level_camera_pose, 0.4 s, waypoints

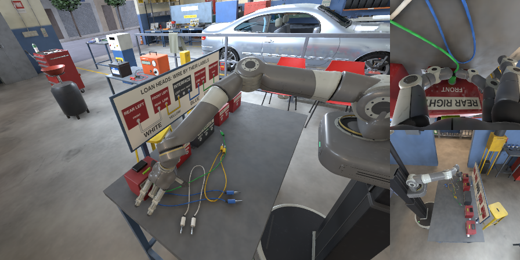R -208 640 475, -35 93 13, -47 -5 -88, 5, tips 0 -18 158, 30 103 172, 0 11 160, -30 105 172. Base. Camera 679, -5 58 81, 100 8 0
R448660369465593513453495412005t500500500i500500500m500500500r500500500 B500500500

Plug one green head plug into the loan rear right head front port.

R450655368465593513453495412027t500492500i500520487m500513500r500519487
